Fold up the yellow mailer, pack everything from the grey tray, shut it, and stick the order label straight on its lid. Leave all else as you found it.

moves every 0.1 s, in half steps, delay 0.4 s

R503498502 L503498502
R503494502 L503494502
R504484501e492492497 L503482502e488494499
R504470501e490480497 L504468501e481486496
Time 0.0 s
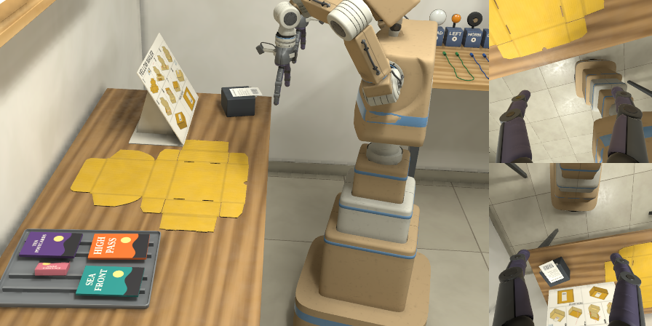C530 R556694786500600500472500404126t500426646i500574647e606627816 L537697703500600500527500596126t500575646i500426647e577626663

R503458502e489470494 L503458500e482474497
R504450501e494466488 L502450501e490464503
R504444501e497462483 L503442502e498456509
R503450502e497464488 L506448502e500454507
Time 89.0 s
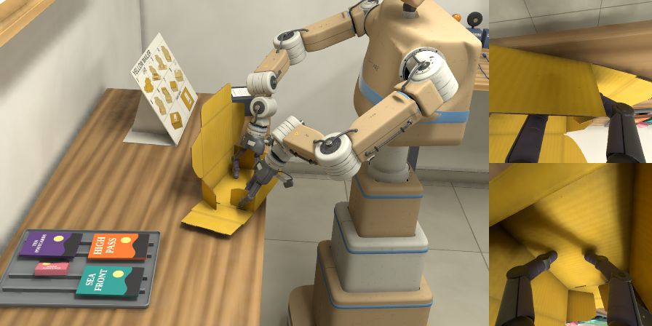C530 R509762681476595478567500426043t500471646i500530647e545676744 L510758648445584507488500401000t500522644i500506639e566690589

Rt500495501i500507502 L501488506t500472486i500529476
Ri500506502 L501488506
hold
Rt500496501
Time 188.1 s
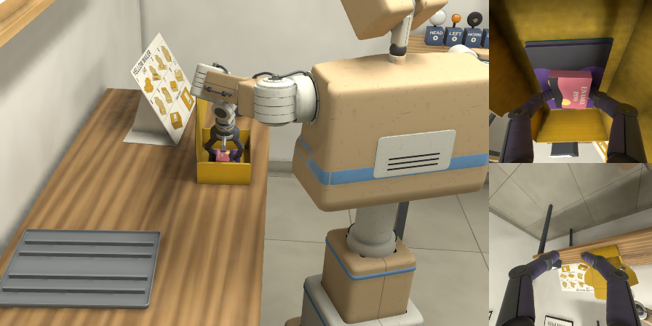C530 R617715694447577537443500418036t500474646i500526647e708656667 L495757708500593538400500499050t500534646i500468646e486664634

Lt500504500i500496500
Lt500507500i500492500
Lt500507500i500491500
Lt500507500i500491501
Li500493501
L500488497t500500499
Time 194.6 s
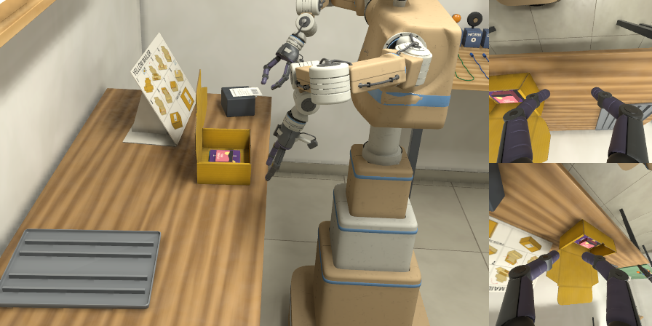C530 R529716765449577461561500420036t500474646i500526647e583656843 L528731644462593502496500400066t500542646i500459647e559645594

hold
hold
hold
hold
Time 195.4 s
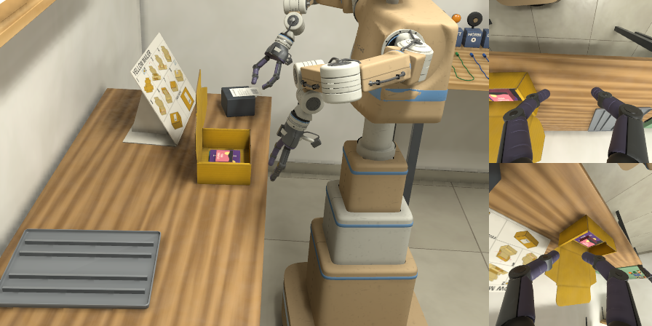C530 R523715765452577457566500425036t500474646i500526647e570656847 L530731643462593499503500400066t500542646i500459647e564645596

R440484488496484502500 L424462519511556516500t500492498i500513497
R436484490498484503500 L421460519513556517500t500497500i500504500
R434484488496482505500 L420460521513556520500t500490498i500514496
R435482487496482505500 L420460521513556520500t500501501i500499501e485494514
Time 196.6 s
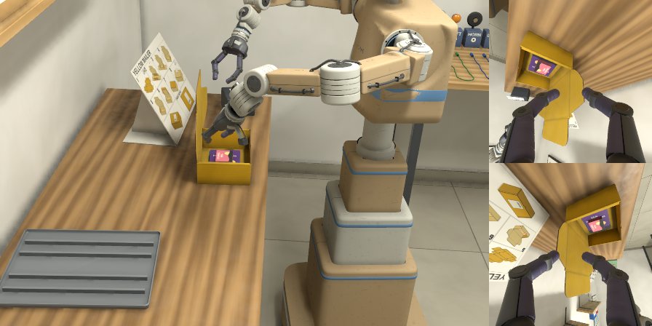C530 R489709758465572440586499449036t500474646i500526647e556655835 L487712656469576557415505447035t500527646i500475646e562645598

hold
hold
R498512489t500506500i500495500 L502512514500496500500t500496500i500505500
R492526477500502500500 L501524528
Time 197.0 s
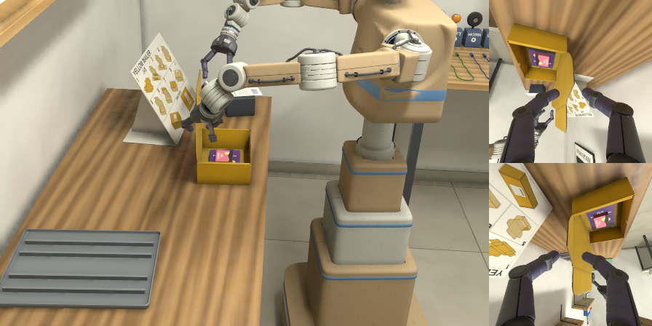C530 R482708757468571437589499454036t500474646i500526647e552654830 L477707660478571567405501469035t500527646i500474646e552644612

R491530471t500506500i500495500 L499530532500496500500t500496500
R490526473t500506500i500495500 L496528529t500496500i500505500
R492524474t500506500i500495500 L496526529t500496500i500505500
R492524477t500506500i500495500 L495522526t500496500i500505500
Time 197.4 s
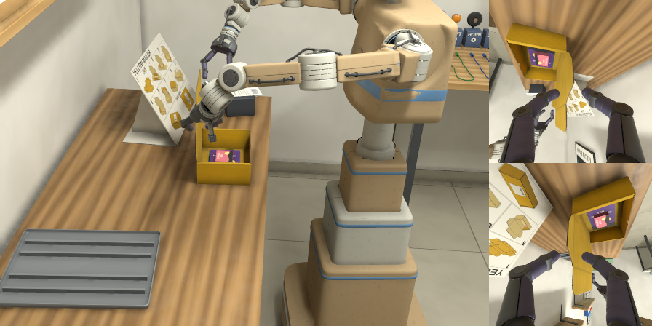C530 R482708756468571437589500454034t500475646i500526647e552655829 L477708661478570567405500468034t500526646i500475646e552645613

R495514486t500506500i500494500 L499514514t500496500i500505500
R501502496t500506500i500495500 L502502504t500496500i500505500
Rt500506500i500494500 Lt500496500i500505500
Rt500501500i500494500 Lt500496500i500505500
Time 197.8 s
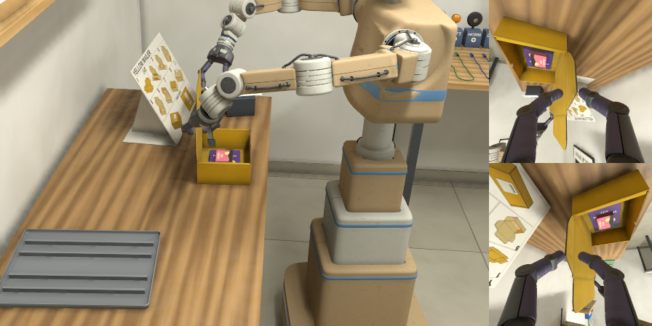C530 R479715750467571437589499454019t500483646i500519647e549659824 L476715667477571567406500467022t500520646i500481647e550649616

Ri500494500 Lt500496500i500505500
Ri500494500 Lt500496500i500505500
Ri500494500 Lt500496500i500505500
R506496499500502500500t500514494i500483491 L507498500500498500500t500496500i500505500
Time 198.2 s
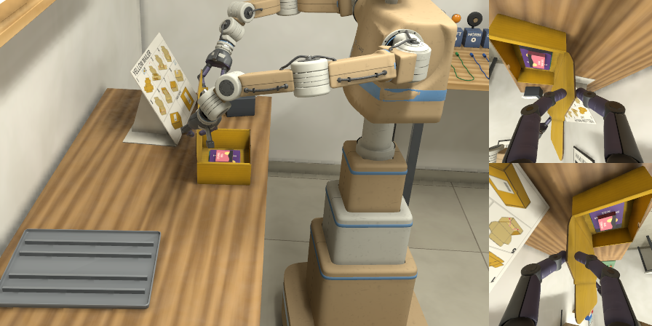C530 R478717748467571437588500453007t500490647i500513647e548660822 L475717669476571567406500467012t500515646i500487647e550651618

R514498495500512500500t500525486i500469479 L516500505500488500500t500499500i500502499
R523498489502524501500t500533478i500460466 L527500507500476500500t500488494i500518490
R530498487502530501500t500531479i500461468e511506516 L534498508500470500500t500477487i500532478
R531498485500534500500t500531480i500461469 L534498508500466500500t500469480i500540469
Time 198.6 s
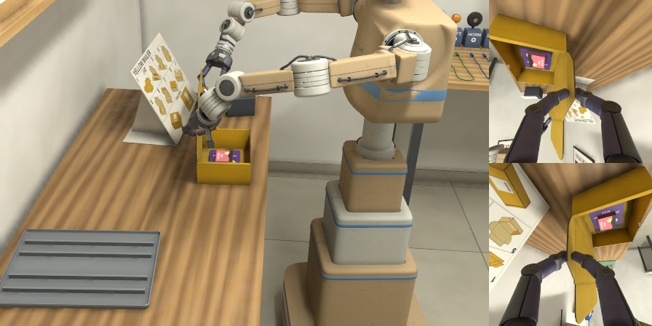C530 R478717748467571437588500453001t500489647i500507647e548660822 L475717669476571567406500466002t500511646i500492647e550651618

R527498483498534499500 L530498513500466500500i500538470
R525500479500534500500 L527498517500466500500
R525500476500534500500 L526498522502466501500i500538471
R523502475499534502500 L527500525502466501500
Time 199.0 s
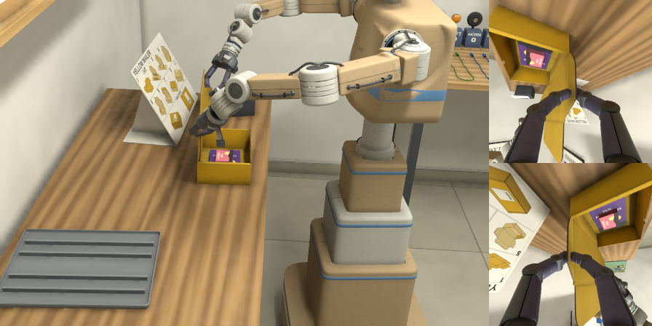C530 R482718747458571444580500441000t500492645i500505645e550661826 L479718670467571562412500453000t500510646i500495645e555652608

R520502473500532500500 L524500528500466500500
R519502471500532500500 L523500529500466500500e485502521
R514504471500534500500 L519500531500466500500e478500526
R515504469500534500500 L516502532500466500500e471500539
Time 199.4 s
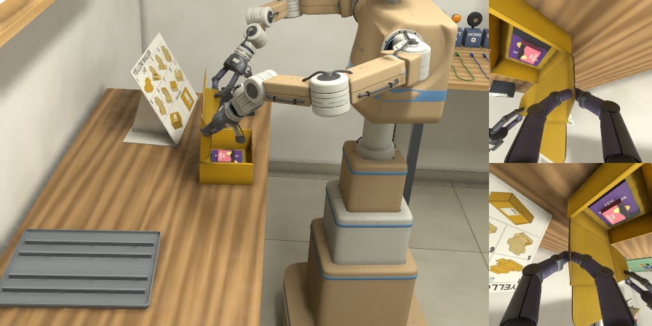C530 R486718744445571456562500422000t500492645i500505645e550663824 L484718672451571551427500431000t500509645i500496645e560655601

R513504470501534498500 L513502532500466500500
R507504470501534498500e474490401 L511502533500466500500
R506504472501532498500e478478402 L506502532501466498500
R508506476501526498500e486476415 L505502531500466500500
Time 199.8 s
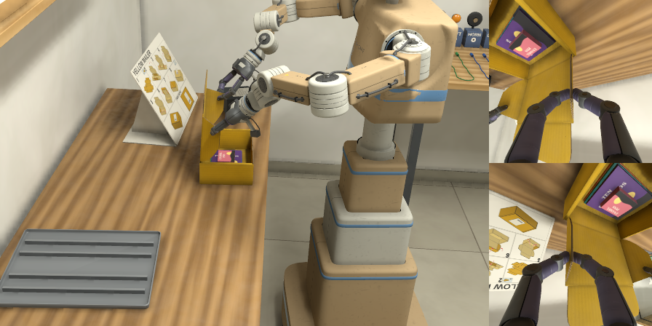C530 R489718739435570471541500409000t500493645i500505646e545665814 L488718676440571537448499415000t500508645i500496645e558655603

R523516485502514501500t500529482i500460468e494488444 L503502530498468499500
R542530494e498496469 L506502529498474499500
R550544500502496501500e500502487 L522510521499484502500
R552556504500490500500 L540522513
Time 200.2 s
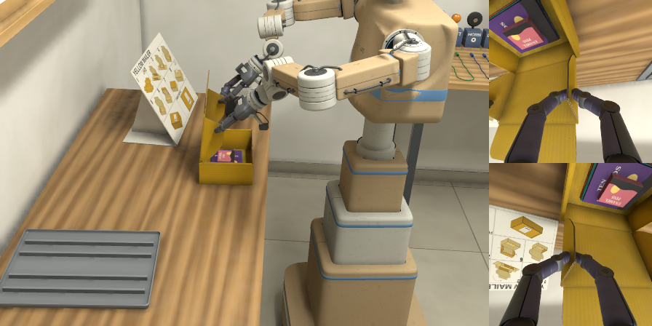C530 R490719734430570487517499401000t500493645i500506646e539663796 L490719681432571521471500404000t500508644i500495645e552656614

R545562506500484500500 L548534503500504503500t500473483i500540469
R538560513502478501500 L546544499499510504500
R529548519502474501500 L542550494498516503500
R520532520500472500500 L538550489499522502500
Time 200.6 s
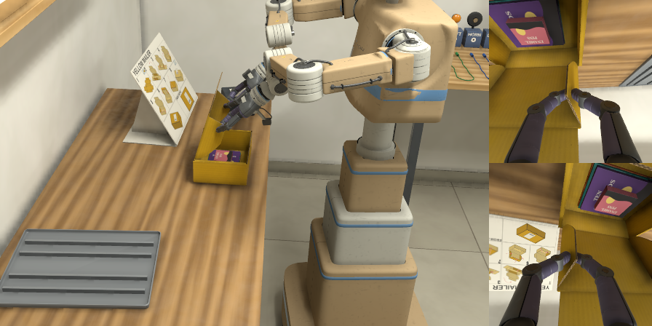C530 R496723733427568491511500401000t500493644i500506646e539660788 L492721685429570507490500401000t500508644i500495646e547658627

R513514512 L529542484502528501500
R508504503500490497500 L519528481502528501500
L508510486500518503500
Le503490490
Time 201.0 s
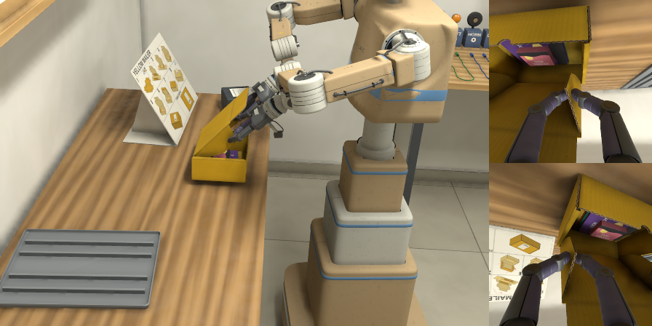C530 R504735735428566482525500403000t500494644i500506646e541666799 L501730684427568511484500401000t500507644i500496646e550664623

R502498501i500458466
hold
Li500540467
L503498500500500500500
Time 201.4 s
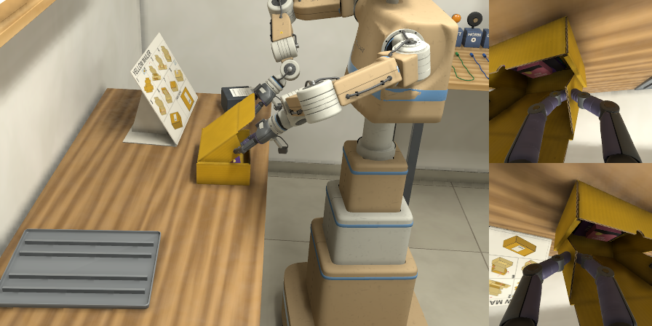C530 R505737737430567476532500405000t500494644i500507646e541663805 L505737681429566523469500405000t500506643i500495646e555663611

hold
R503498500
hold
Lt500478487i500536473
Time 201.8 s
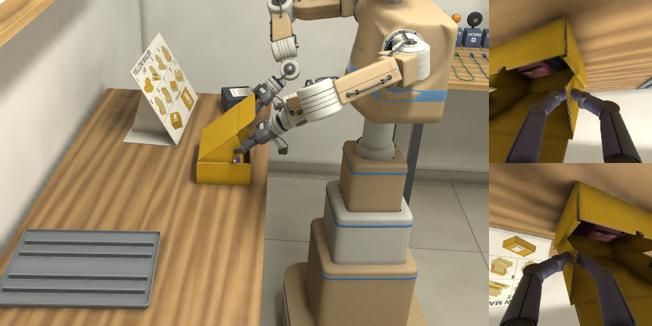C530 R505737737430567476533500406000t500494644i500507646e541662805 L505737681429566524468500405000t500507644i500495646e555663611

Lt500490495i500517491
Lt500501500i500499500
Lt500503500i500498500
Lt500504500i500496500
Lt500516501i500483499
Lt500532501i500471499
Lt500534501i500468500
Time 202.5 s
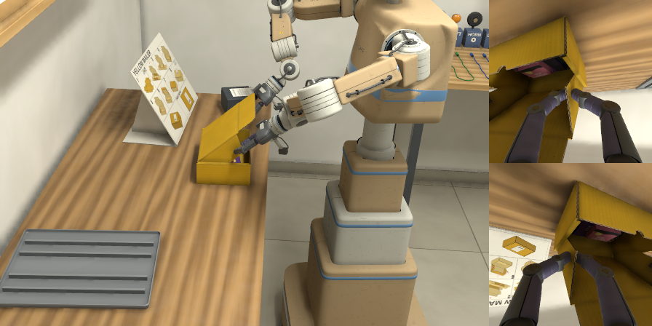C530 R505737737430567476533500406000t500494644i500507646e541662805 L505736681429566524468500405000t500508644i500493647e555663610

Lt500520500
Lt500506500
hold
hold
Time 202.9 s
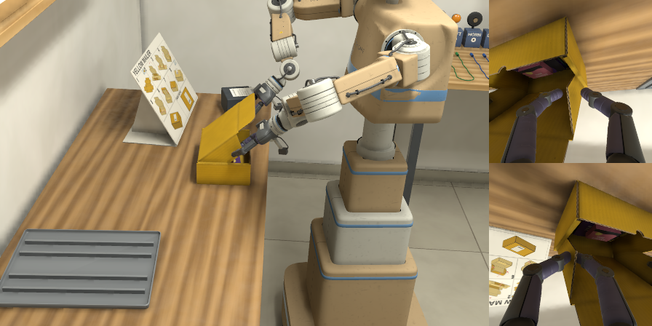C530 R505737737430567476533500406000t500494644i500507646e541662805 L505737681429566524468500405041t500531646i500474646e555663611

L502496501
hold
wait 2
L503496500
L516486495502514501500
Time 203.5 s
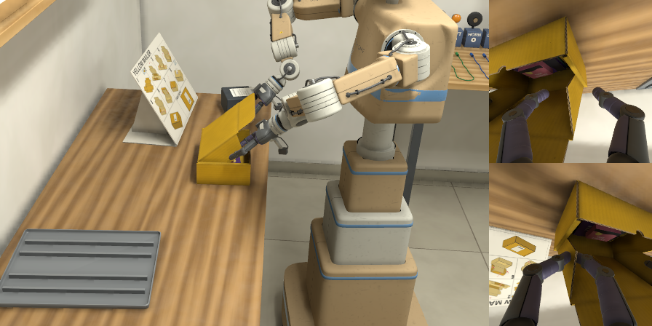C530 R505737737430567476533500406000t500494644i500507646e541662805 L505737681429566524468500405070t500544646i500457647e555663611

L532472487502530504500
L527472463504548505500
L508478439507558508500e588486401
L496468435516538499500e582486419
L495458446522506484500e553474452
L497450473524474471500e519464481
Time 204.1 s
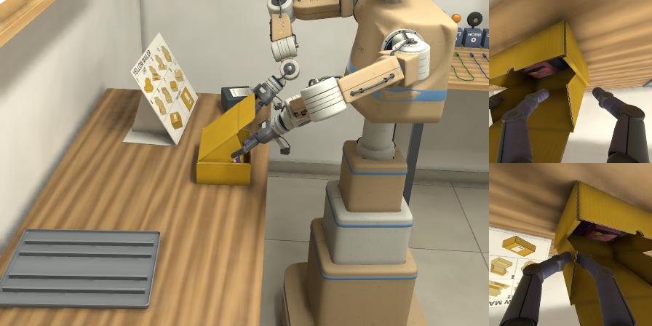C530 R505737737430567475533500406000t500494644i500507646e541662805 L508734680431565531459500409070t500544646i500457647e558660605

L502444494526450462500e494458501
L505444506524440461500e477454515
L505442506524438461500e471448526
L505444506524440461500e465438534
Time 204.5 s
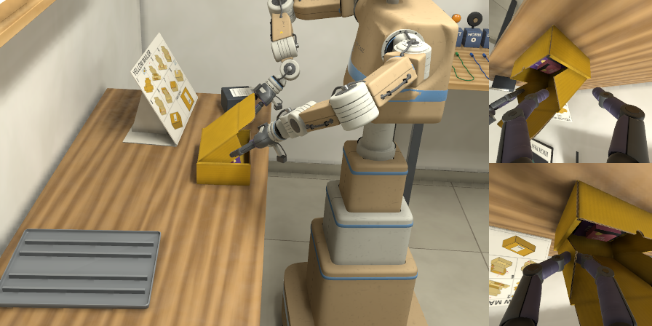C530 R505737737430567476533500406000t500494644i500507646e541662805 L509728668443563553438509422070t500543646i500457647e573655588

L505444506524438458500
L502444511524438458500
L499448519524438458500
L488458546525440456500
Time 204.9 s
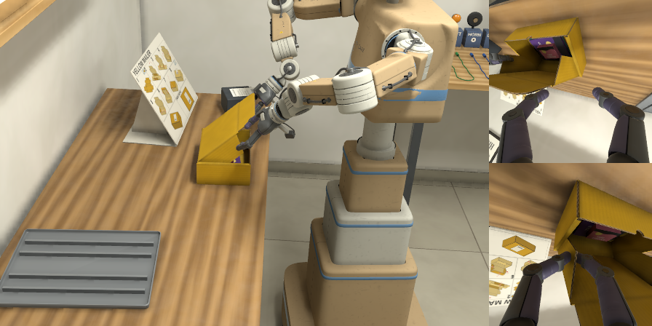C530 R505737737430567476533500406000t500494644i500507646e541663805 L510715667442571541487541410070t500543646i500457647e569642591

L477472578528444456500
L471482603529446457500e441480603
L468488613531448458500e447494605
L466490619531448458500
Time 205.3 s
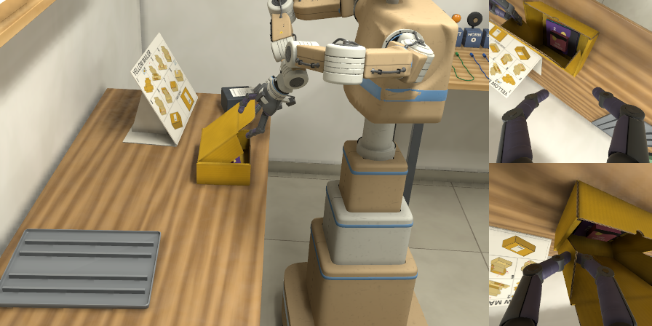C530 R505737737430567476533500406000t500494644i500507647e541663805 L510706669449580532534553422070t500543646i500457647e564632599

L467494615530450460500
Rt500526483i500458465 L474498605529454464500
L485506591527460470500
L503518557519474481500
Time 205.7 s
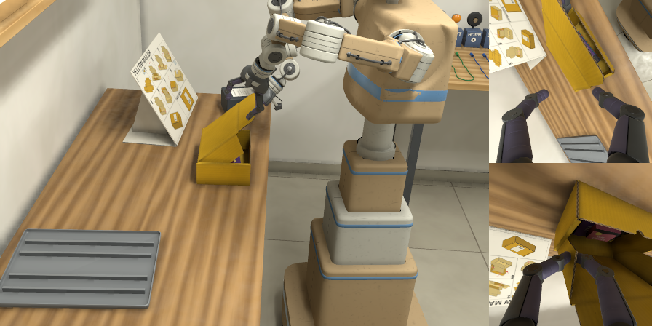C530 R505737737430567475533500406000t500495644i500507647e541663805 L504702689464588532576547456070t500543646i500457647e552627619

L519528524
L520522503503498500500
L511508498
hold
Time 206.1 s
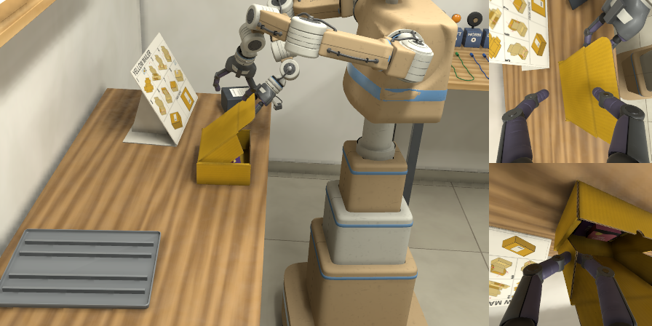C530 R505737737430567475533500406000t500495644i500507647e541663805 L499702712477589540596527494070t500543646i500457647e546633640

hold
hold
hold
L502496497
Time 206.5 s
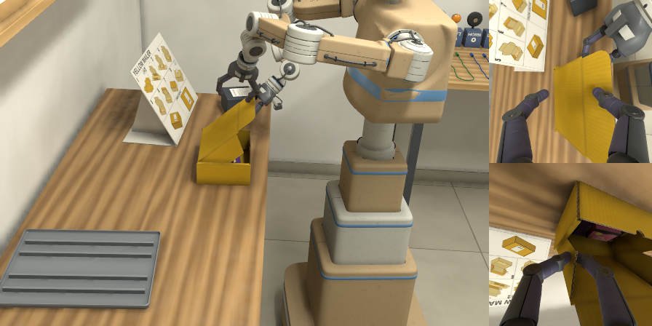C530 R505737737430567475533500406000t500495644i500507647e541663805 L501707716479588542597524499070t500543646i500457647e545637640

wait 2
Rt500522487i500462471 L501498498
Rt500510496i500482491
Rt500499500i500501500
Rt500497500i500502500
Rt500495500i500504500
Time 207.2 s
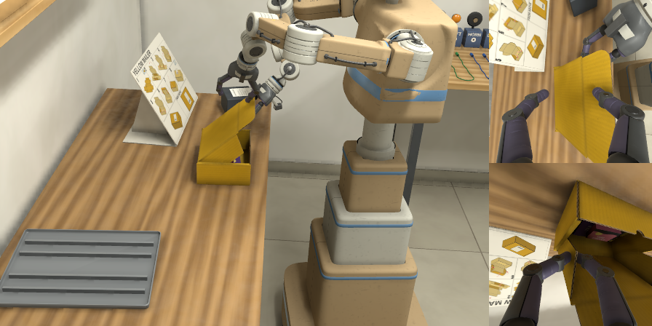C530 R505737737430567475533500406000t500495644i500507647e541663805 L501707715479588543597524499070t500543646i500457647e545637640

Rt500484501i500514499
Rt500473501i500528498
Rt500479501i500522499 Lt500500501
Ri500513500
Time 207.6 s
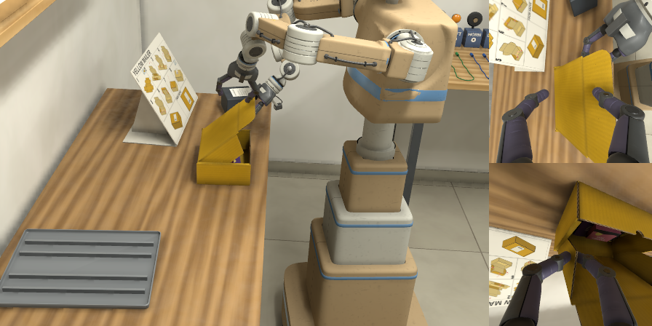C530 R505737737430567475533500406000t500493644i500510647e541663805 L501707715479588543597524499070t500543646i500457647e545637640

Ri500503500
Lt500501500
hold
R504496498
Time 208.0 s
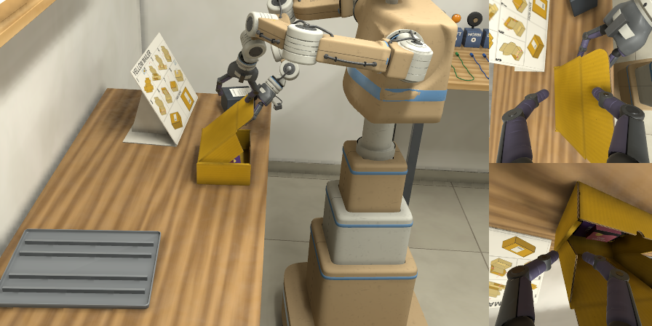C530 R505737737430567475533500406044t500469646i500530646e541663805 L501707715479588543597524499069t500543646i500457647e545637640

R517484500499492504500
R532470504498480506500 Lt500502500
R530470517496470505500e517456565
R516480529498464503500e537480592
R504484538496460505500e553498606
R492492544494452505500e569512608
